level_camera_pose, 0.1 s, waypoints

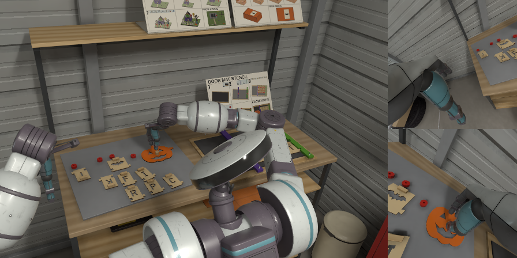R -140 940 1361, 1 100 -1, -45 1 89, 23, tips 21 36 154, 30 80 155, 6 80 155. L -430 718 796, -1 100 -1, 66 0 -75, 119, tips 21 14 152, 30 -130 154, 6 -130 154. Base. Camera 1021, 3 53 85, 100 -6 0
R465735590501600499455501589023t500500500i500500500m500500500 L392679449499600499566500425119t500500500i500500500m500500500 B500500500

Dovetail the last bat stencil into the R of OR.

R458735588501600500458500591023 L392680449499600500566500425119
